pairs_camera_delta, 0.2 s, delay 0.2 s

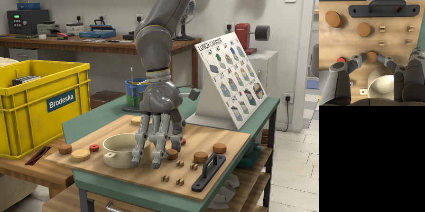R 28 108 917, 16 97 19, -53 24 -81, 30, tips 0 -28 176, 30 114 166, 0 25 177, -30 113 166. Base. Camera 415, -2 -95 -30

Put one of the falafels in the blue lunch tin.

position x=-1 y=-9 z=-2 grip=-15 thumb thumb_x=+0 thumb_y=+3 thumb_z=-1 index index_x=+0 index_y=+3 index_z=-3 middle middle_x=+0 middle_y=-5 middle_z=-1 ring ring_x=+0 ring_y=+4 ring_z=-3 | base forward=+0 left=+0 turn_left=+0.0
